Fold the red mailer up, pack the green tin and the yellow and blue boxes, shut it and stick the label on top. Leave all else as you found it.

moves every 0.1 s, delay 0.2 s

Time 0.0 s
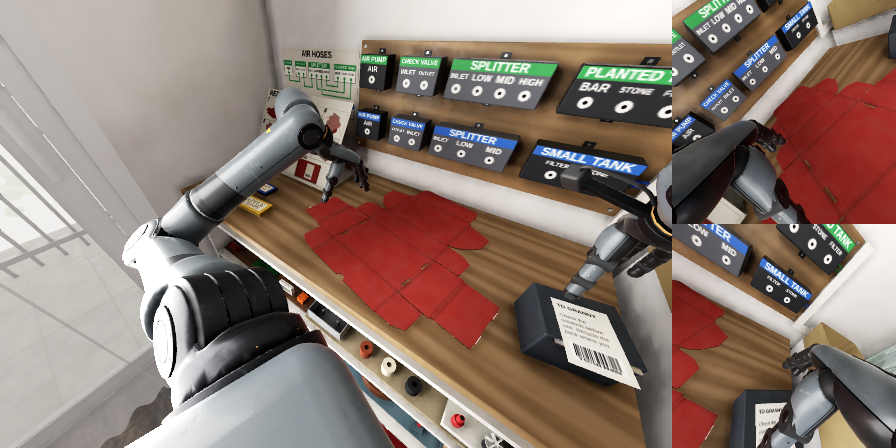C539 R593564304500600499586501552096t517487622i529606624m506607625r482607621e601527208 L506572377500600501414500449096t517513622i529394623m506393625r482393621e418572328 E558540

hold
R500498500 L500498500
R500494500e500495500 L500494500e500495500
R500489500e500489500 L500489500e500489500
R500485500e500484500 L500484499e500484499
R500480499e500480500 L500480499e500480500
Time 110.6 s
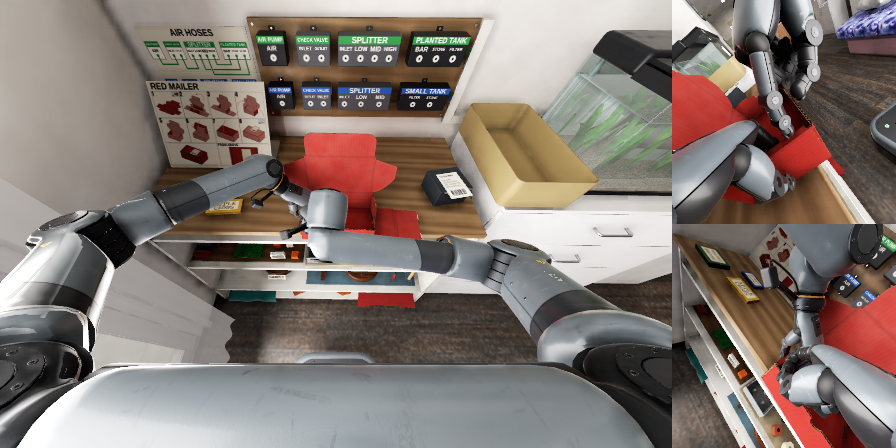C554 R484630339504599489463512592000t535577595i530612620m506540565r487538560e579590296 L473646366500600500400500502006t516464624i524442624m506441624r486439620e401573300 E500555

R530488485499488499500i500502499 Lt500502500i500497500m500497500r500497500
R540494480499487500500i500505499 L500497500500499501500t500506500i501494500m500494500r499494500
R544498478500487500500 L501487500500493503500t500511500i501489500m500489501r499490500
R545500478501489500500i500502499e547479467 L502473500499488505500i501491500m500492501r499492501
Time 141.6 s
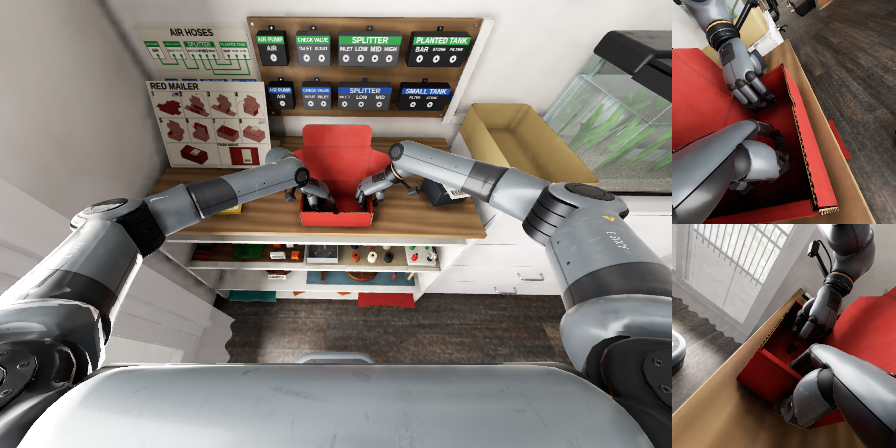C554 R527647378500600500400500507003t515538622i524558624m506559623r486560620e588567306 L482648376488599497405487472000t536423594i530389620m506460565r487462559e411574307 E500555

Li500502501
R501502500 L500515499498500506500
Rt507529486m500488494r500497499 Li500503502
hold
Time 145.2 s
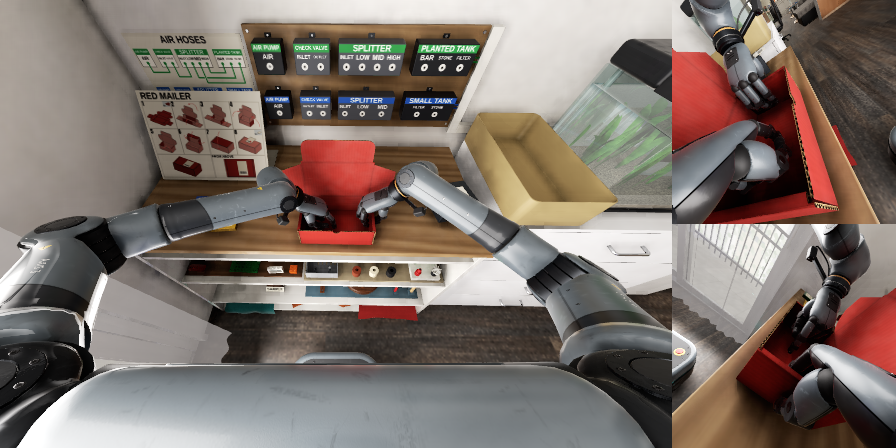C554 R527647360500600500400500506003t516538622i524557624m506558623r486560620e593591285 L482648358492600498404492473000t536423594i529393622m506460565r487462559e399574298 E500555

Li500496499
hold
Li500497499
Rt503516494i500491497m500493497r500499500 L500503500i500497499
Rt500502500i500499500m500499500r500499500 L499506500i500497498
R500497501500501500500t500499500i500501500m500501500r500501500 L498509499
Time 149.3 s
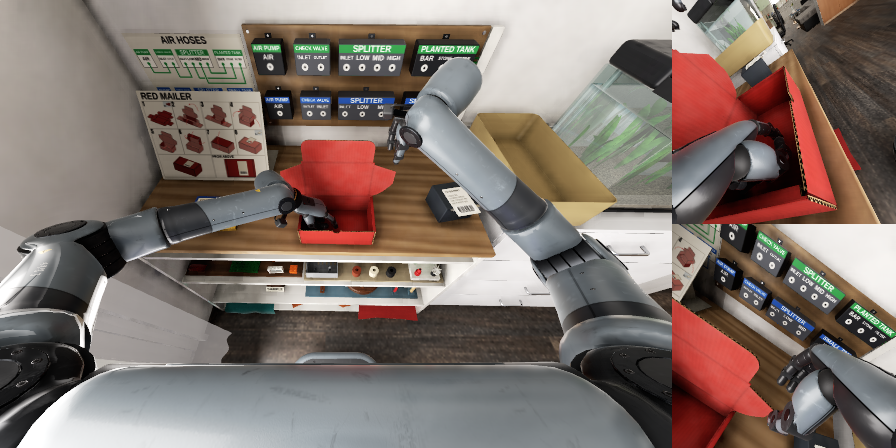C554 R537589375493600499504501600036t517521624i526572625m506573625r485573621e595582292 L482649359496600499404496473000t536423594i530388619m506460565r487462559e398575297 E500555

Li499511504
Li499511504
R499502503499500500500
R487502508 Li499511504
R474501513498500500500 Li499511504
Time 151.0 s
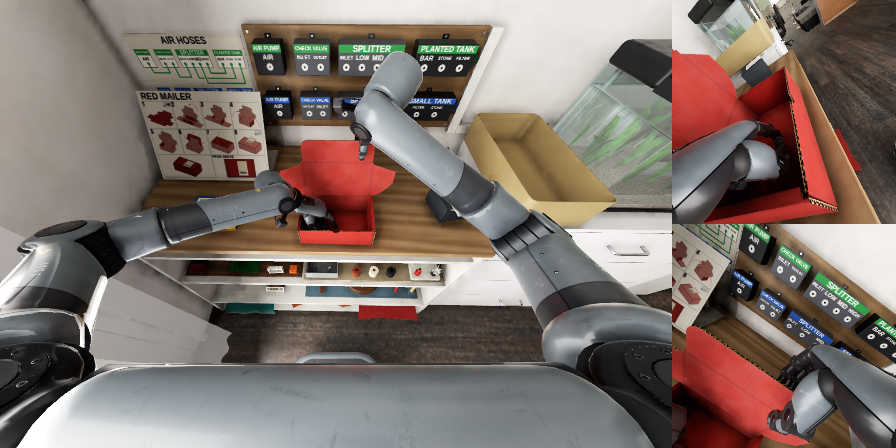C554 R516589379493600497504503600029t517524624i526570625m506569625r485569621e581580303 L482649359497600499404496473000t536423594i530390620m506460565r487462559e398575297 E500555

Rt500505500i500496500m500494500r501494500 Li499512504
Ri500496500m500494500r501494500
Rt500505500i500496500m500494500r501494500
Rt500505500i500496500m500494500r501494500
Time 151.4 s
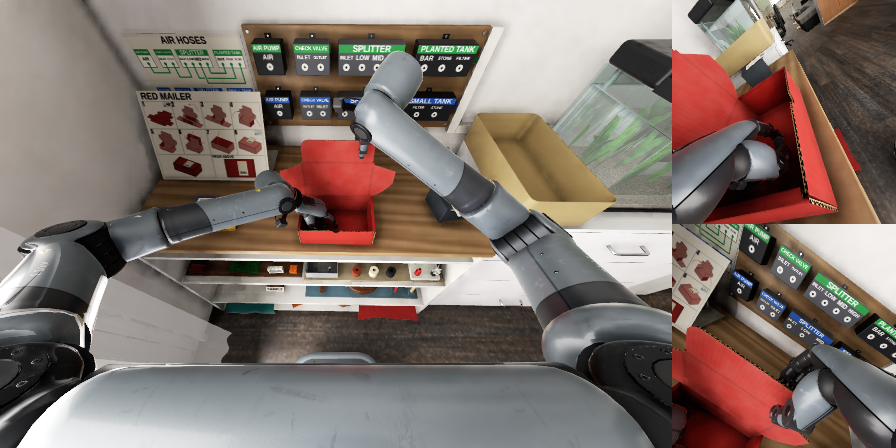C554 R516589379493600497504503600017t517530624i525565625m506562625r486562621e581580303 L482649359497600499404496473000t536423594i530390620m506460565r487462559e398575297 E500555

Rt500505500i500495500m500494500r501494500
Rt500505500i500495500m500494500r501494500 Li499512504
Rt500505500i500495500m500494500r501494499
Rt500505500i500495500
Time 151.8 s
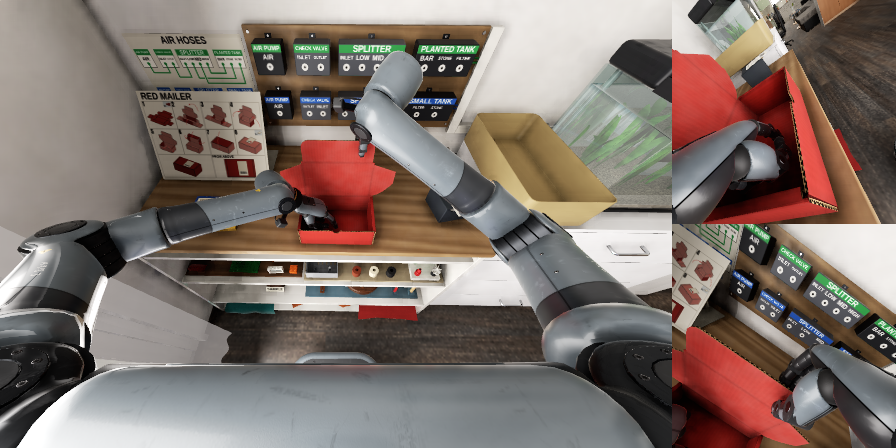C554 R516589379493600497504503600005t517536624i525559625m506555625r487555621e581580303 L482649359497600499404496473000t536423594i530390621m506460565r487462559e398575297 E500555

R500502502500499500500t500501499i500495500m500499499r500499500
R500502502507499500500t500501499i500495500
R500503502514500500500t500506499i500499500m500497499r500499500
R500504502518501500500t501514496i500496497m500495498r500497499e515509486
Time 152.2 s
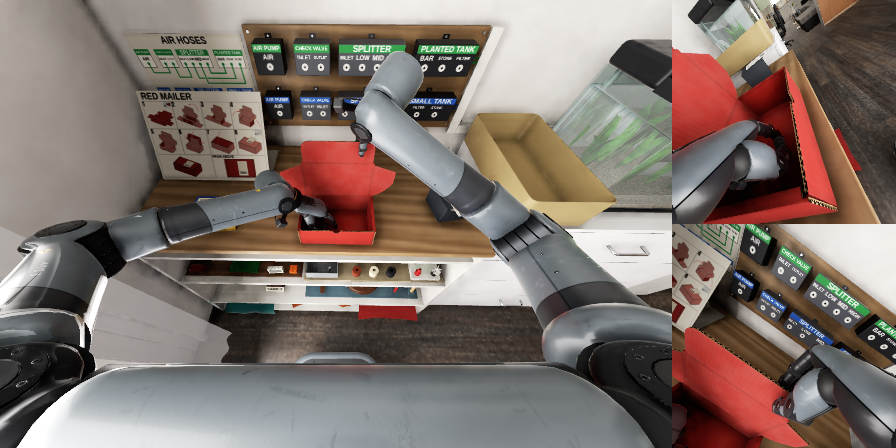C554 R516589379493600501503499600001t517536624i524554625m506554625r487553621e582581302 L482649359497600499404496473000t536423594i530390621m506460565r487462559e398575297 E500555

R500505503519500500500t502521493i499492496m500493497r500496498
R500507503518500500500t503522491i499490495m500492496r500495498
R500510501518500500500i499490496
R500513500518500500500
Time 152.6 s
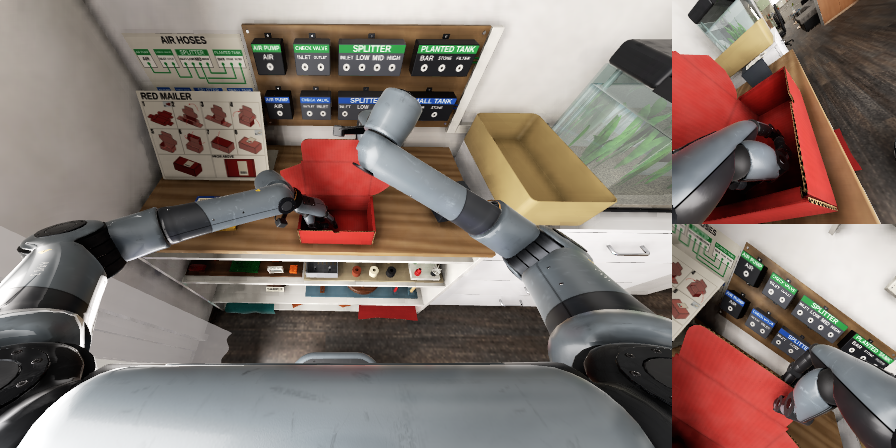C554 R516589381494596529503471596000t516539624i524554624m506553625r487554622e587585296 L482649359497600499404496473000t536423594i530390621m506460565r487462559e398575298 E500555

R500516500518500500500t503520492m500491496r501494497
R500520501518501500500t503519493r501493497 Li499513504
R500524503517501500500t503520492m500491496r500495498
R500528504517501499500e504514480
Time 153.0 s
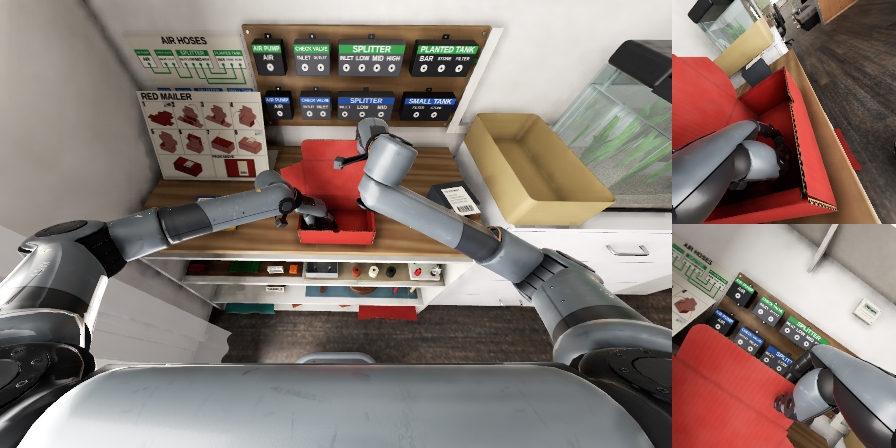C554 R516590381494583556503444583000t517541623i524556624m506554626r487555622e591592288 L482649360496600499404496472000t536423594i530390621m506460565r487462559e398575298 E500555

R501530506517500499500
R501531507516500500500
R501530507516501500500
R501528508517500500500
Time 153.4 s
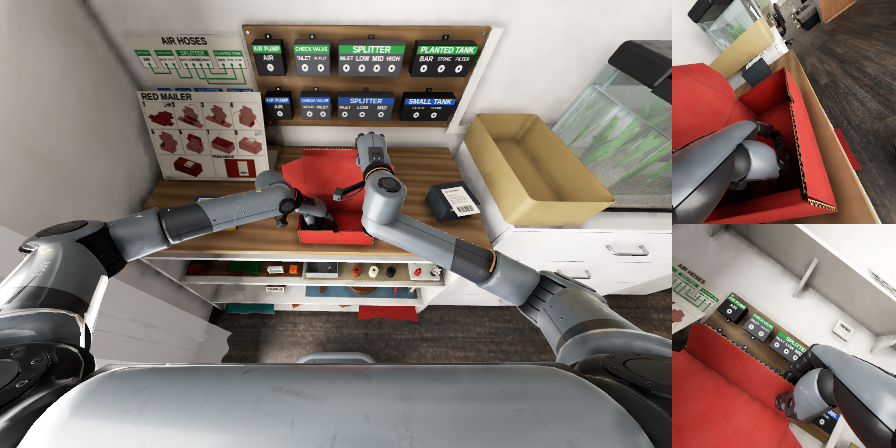C554 R516597381496564576502424564000t516543623i524556625m506557627r487557622e592597280 L482649359496600499404496472000t536423594i530390621m506460565r487462559e398575298 E500555

R500527508516500501500i499489496r500494498e495505498
R500521506510500501500e497502501
Li499513503
hold
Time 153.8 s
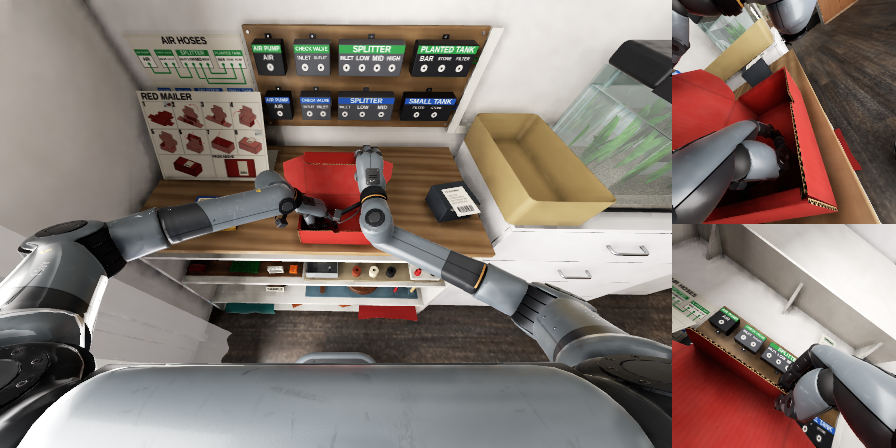C554 R516603383496544590501410544000t516541623i524556625m506557627r487556623e590599279 L482649359496600499404496473000t536423594i530390621m506460565r487462559e398575298 E500555

hold
hold
Li499513504
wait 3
R500508503
R500502500492500501500
R500495496486500501500
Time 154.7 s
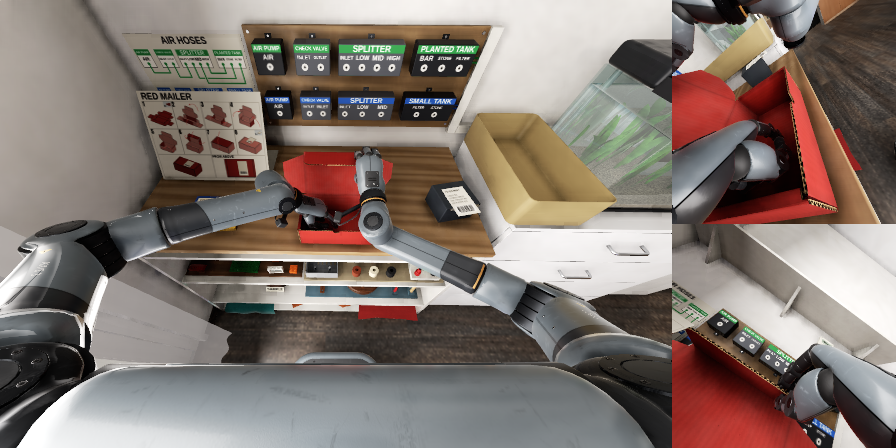C554 R516603383496543590501410543000t516541623i524556625m506557627r487556623e590599279 L482649359496600499404496473000t536423594i530390620m506460565r487462559e398575298 E500555

R500491494484500501500
R500490493483500501500 Li499513504
R500489492483500501500
R500489491485500500500
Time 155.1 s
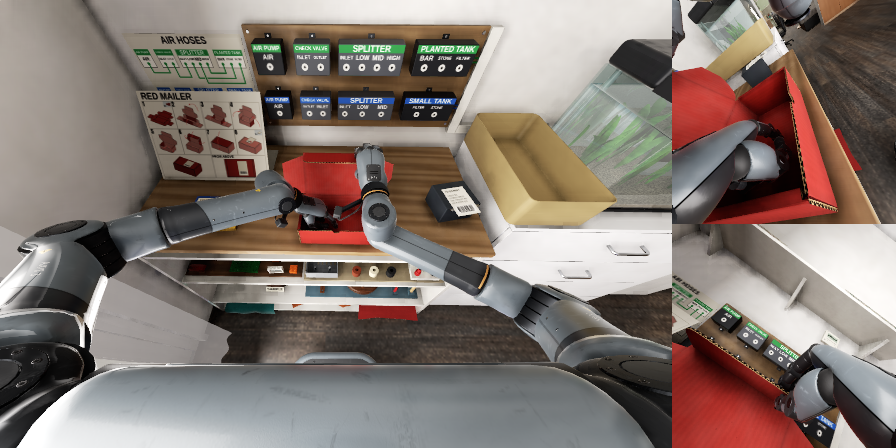C554 R516599380496558581502418558000t516541623i524555625m506556626r487556622e592599277 L482649359496600499404496473000t536423594i530390620m506460565r487462559e398575298 E500555

R500494494490500500500
hold
Rt503521491i499491496m500491496r500496498
hold
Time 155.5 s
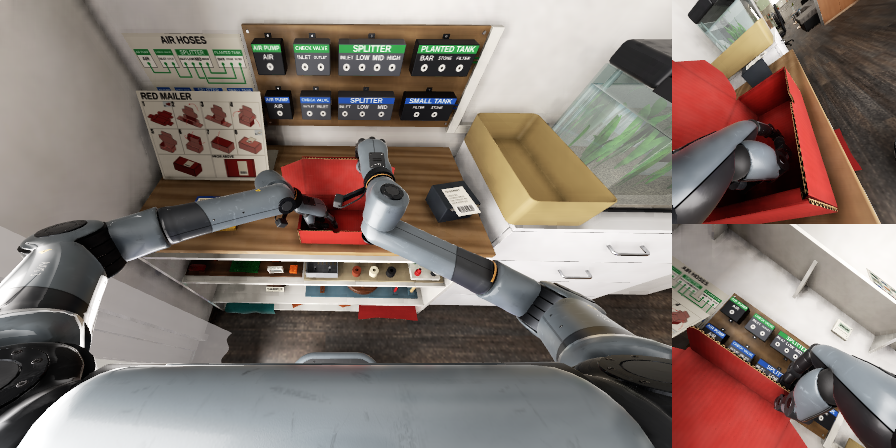C554 R516595376495571570502430571000t516541623i524555624m506555626r487555622e592598278 L482649359497600499404496473000t536423594i530390621m506460565r487462559e398575298 E500555

Rt503517493i499493497m500493497r500497499
Rt501506498i500497499m500497499r500499500
Rt500499500i500501500m500501500r500501500
Rt500499500i500501500
Rt500498500i500502500m500502500r500502500
Rt500498500i500502500m500502500r500502500
Rt500495500i500505500m500506499r500505500
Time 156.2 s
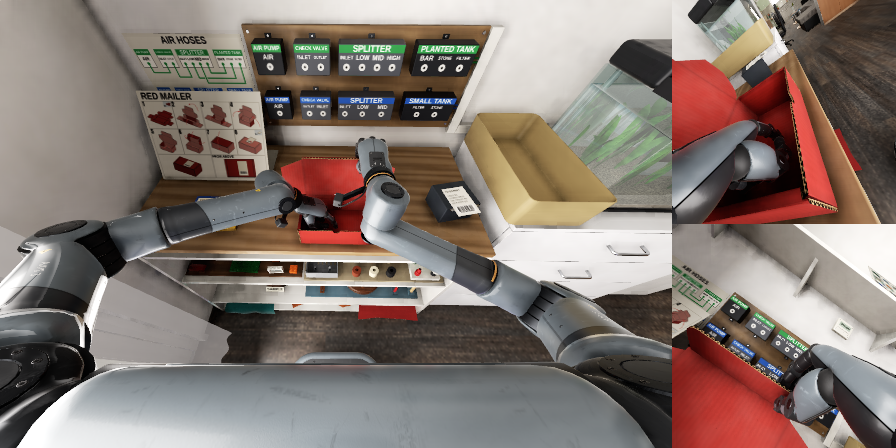C554 R516595376495571570502430571003t516538623i524557625m506558627r487557622e592598278 L482649359497600499404496473000t536423594i530390621m506460565r487462559e398575297 E500555

Rt500490500i501510500m500510498r499510499 Li499513504
Rm500508498r499508499
Ri500504500m500504499
hold
